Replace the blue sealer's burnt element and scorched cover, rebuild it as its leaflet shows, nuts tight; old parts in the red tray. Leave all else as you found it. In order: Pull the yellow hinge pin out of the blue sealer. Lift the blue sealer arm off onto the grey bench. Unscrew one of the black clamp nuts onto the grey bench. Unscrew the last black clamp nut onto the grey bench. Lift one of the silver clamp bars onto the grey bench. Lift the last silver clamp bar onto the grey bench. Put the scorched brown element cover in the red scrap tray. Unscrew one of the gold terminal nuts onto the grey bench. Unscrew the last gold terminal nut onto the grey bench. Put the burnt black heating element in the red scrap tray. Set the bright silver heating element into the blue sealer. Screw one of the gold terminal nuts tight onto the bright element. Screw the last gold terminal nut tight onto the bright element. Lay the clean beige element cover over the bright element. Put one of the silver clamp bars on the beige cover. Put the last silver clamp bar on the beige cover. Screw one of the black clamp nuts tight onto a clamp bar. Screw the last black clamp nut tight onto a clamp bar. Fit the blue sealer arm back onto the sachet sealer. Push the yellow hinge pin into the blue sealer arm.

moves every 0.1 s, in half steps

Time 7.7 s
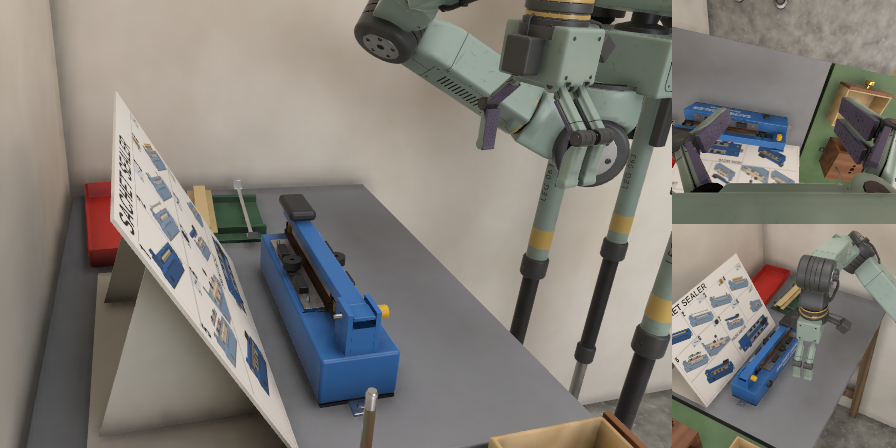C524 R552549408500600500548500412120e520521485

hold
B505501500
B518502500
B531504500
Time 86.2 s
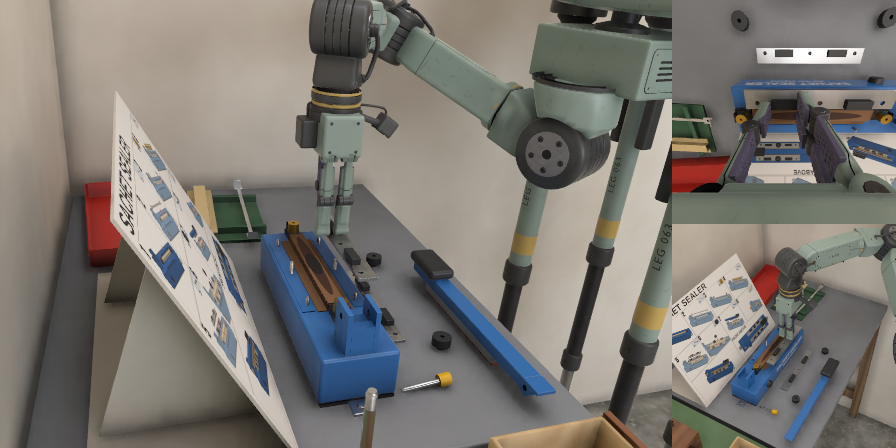C524 R500582442499600500530500405031e523529529

R612512537
R594532532
R566556523
R539576512
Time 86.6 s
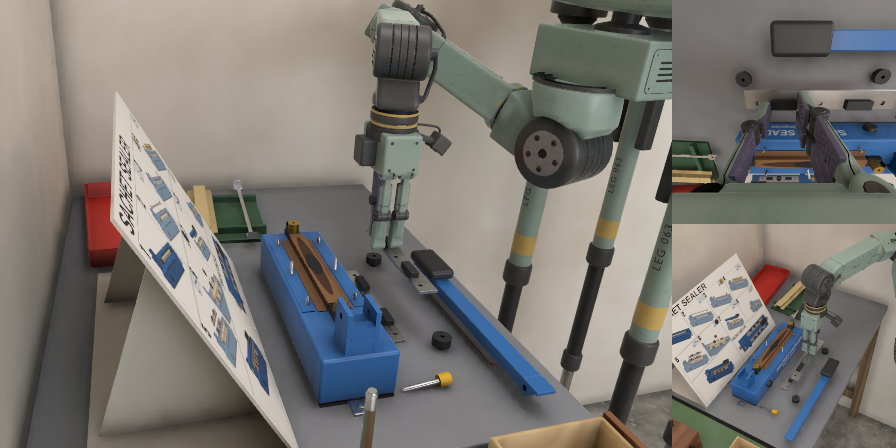C524 R520591448500600500530500405031e530531538

R518586505
R506574500e490524501
R501554501
R500530500
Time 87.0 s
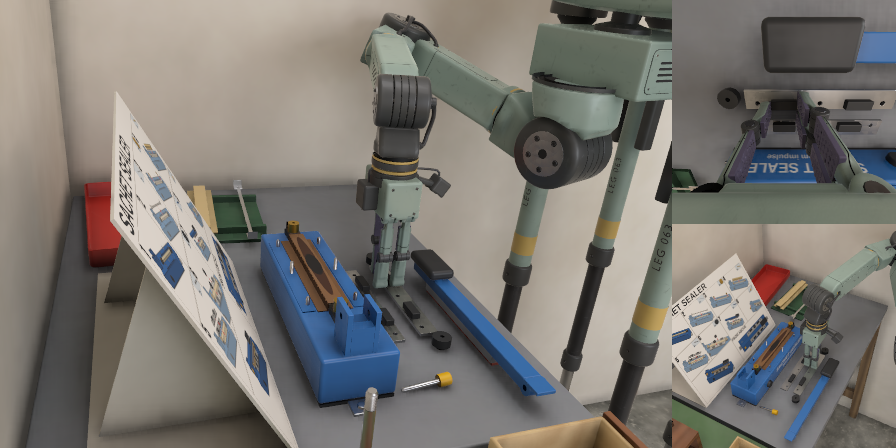C524 R522605449501600500530500405031e528536539

R500512500
hold
hold
R500500500500500500510
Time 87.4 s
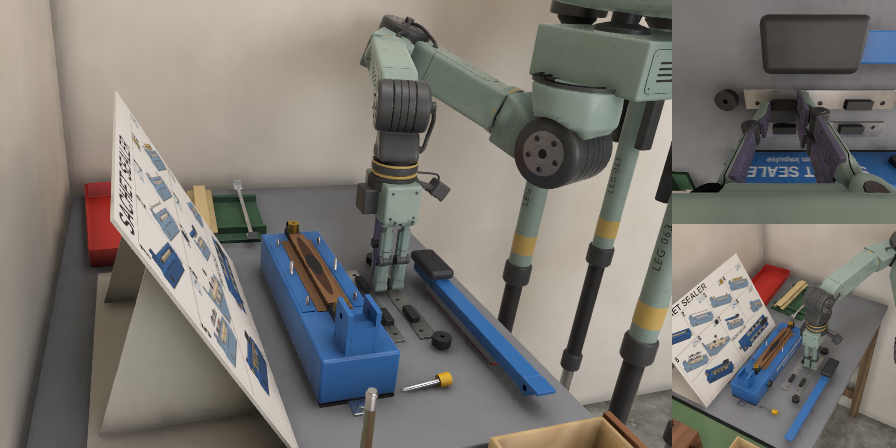C524 R522606449500600500530500405031e528537539

R500500500500500500505
hold
hold
R500492500
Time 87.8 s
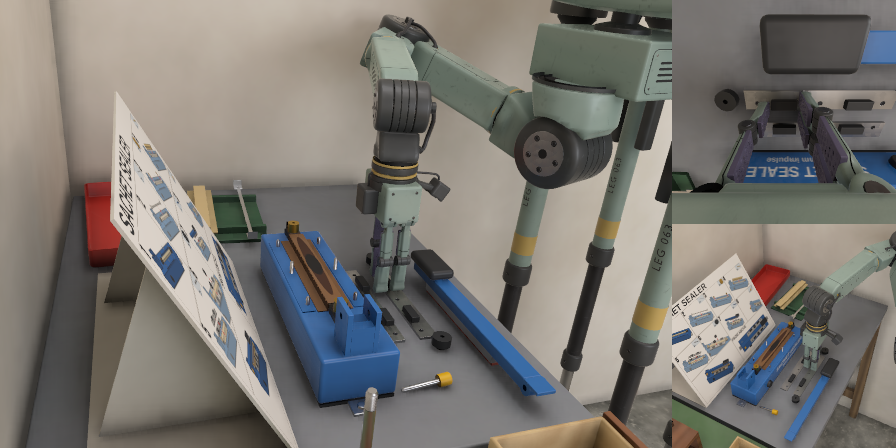C524 R522606449500600500530500405036e528537539

R500478500
R496456496500508500500
R489432488500520500500
R478420474500542500500e486476474
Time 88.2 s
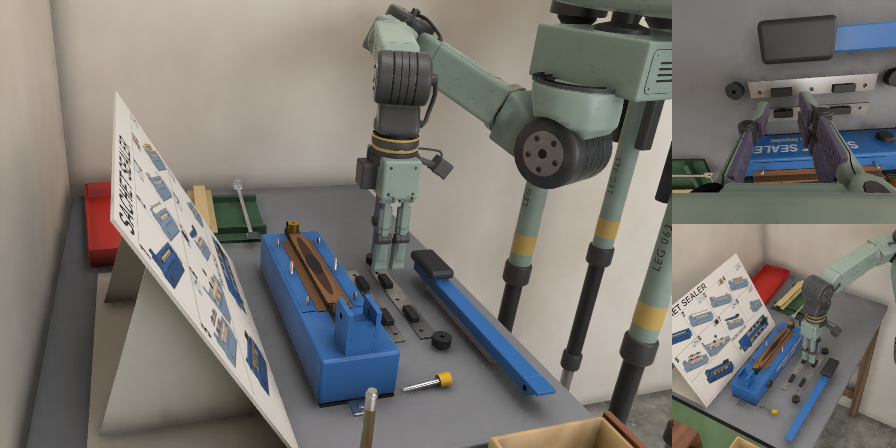C524 R520594447500600500520500402036e529533538

R466416458500568500500e469482455
R452428444500592500500e458484441
R445454436501606499500e456482431
R439474431501616499500e451494425
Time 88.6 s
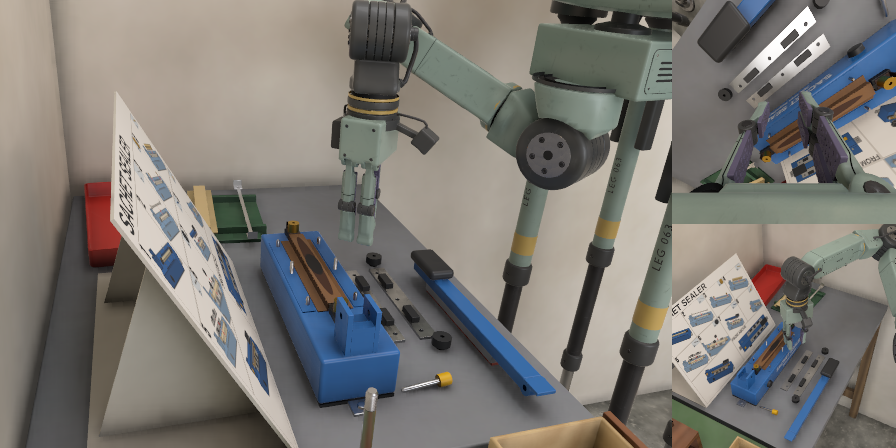C524 R511582437500600500463500407036e521529527

R439490431501614501500e452504427
R448498439500602503500e460510438
R460502452500582503500e477498453
R472506468499556501500
